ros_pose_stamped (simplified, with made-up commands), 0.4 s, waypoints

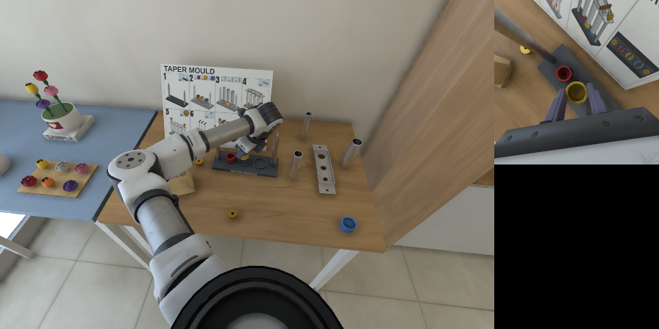R 808 77 855, 23 34 -91, 83 -55 0, 37. Base. Head 6 50. Camera 247 8 1458, 64 7 -77, 10 -99 0
pose: {position: {x: 0.8085, y: 0.0774, z: 0.8546}, orientation: {x: -0.861, y: -0.462, z: -0.186, w: 0.099}}
gripper: {position: 0.0374}
base: {forward: 0.0000, left: 0.0000, turn_left: 0.000}
head: {pan: 0.102, tilt: 0.872}

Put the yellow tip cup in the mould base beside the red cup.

pose: {position: {x: 0.8093, y: 0.0737, z: 0.8298}, orientation: {x: -0.860, y: -0.462, z: -0.190, w: 0.097}}
gripper: {position: 0.0335}
base: {forward: -0.0001, left: 0.0003, turn_left: 0.000}
